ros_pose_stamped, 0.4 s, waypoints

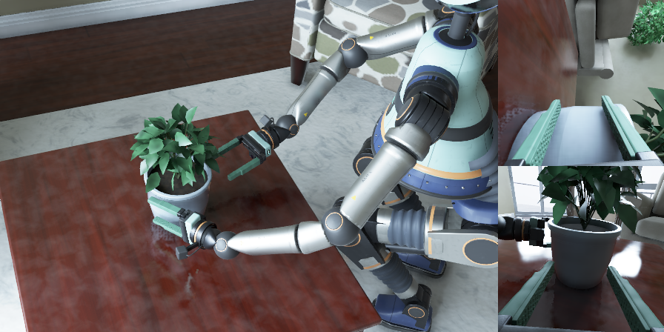R 521 238 514, 50 85 -17, 86 -50 0, 80. L 613 446 493, 97 -21 -13, 14 4 99, 62. Camera 14 1457 1753, 24 -69 -68, -92 -39 6
right_pose: {position: {x: 0.5207, y: 0.2381, z: 0.5139}, orientation: {x: -0.663, y: -0.380, z: -0.560, w: 0.321}}
right_gripper: {position: 0.0800}
left_pose: {position: {x: 0.6130, y: 0.4457, z: 0.4929}, orientation: {x: 0.569, y: 0.491, z: 0.397, w: 0.527}}
left_gripper: {position: 0.0620}

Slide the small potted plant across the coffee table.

right_pose: {position: {x: 0.5219, y: 0.2367, z: 0.5148}, orientation: {x: -0.663, y: -0.380, z: -0.558, w: 0.321}}
left_pose: {position: {x: 0.6324, y: 0.4477, z: 0.4928}, orientation: {x: 0.589, y: 0.466, z: 0.377, w: 0.542}}
